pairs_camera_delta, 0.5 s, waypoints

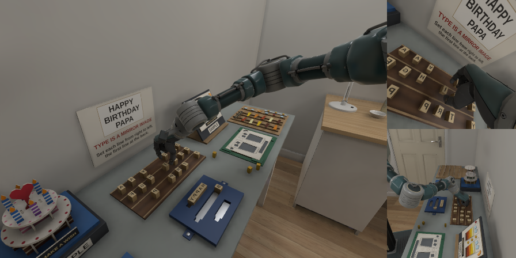R -101 107 677, -1 87 49, -81 -30 51, 21, tips 15 22 124, 15 72 125, 6 43 74, -10 41 66, -21 39 59. Base. Camera 1284, 1 -87 -49

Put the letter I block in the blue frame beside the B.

position x=-2 y=+17 z=+8 grip=-6 thumb thumb_x=+0 thumb_y=+4 thumb_z=+0 index index_x=+0 index_y=-4 index_z=+0 middle middle_x=+0 middle_y=+0 middle_z=+0 ring ring_x=+0 ring_y=+0 ring_z=+0 little little_x=+0 little_y=+0 little_z=+0 | base forward=+0 left=+0 turn_left=+0.0
